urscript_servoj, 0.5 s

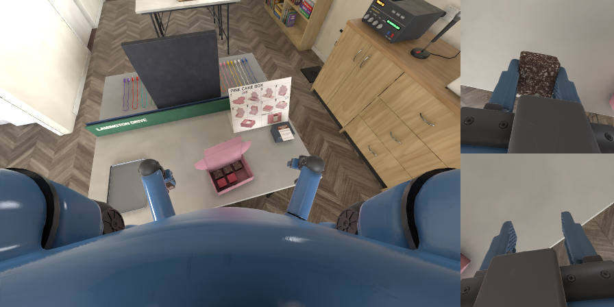R joints 25 -12 114 4 -81 -12, 416 -357 141, 36 -9 -93, -24 -97 0, 61. L joints 24 -14 115 -1 -101 -4, 320 327 119, -1 1 -100, 35 -94 -1, 45. Torso joints 774. Base. Head 0 63. Camera 93 0 919, 45 0 -89, 0 -100 0
servoj([0.4446, -0.2014, 1.9911, 0.0765, -1.4127, -0.2053]) # right
rq_move(89) # right
servoj([0.4251, -0.2499, 2.0153, -0.0132, -1.7693, -0.0752]) # left
rq_move(132) # left
set_torso([0.774])
set_base([0.000, 0.000, 0.0000])
set_head([0.0003, 1.0999])

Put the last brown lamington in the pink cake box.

servoj([0.4455, -0.2011, 1.9907, 0.0775, -1.4127, -0.2062]) # right
servoj([-0.0495, -0.3205, 2.0919, -0.0196, -1.7360, 0.4599]) # left
rq_move(133) # left
set_base([0.000, 0.000, -0.0003])
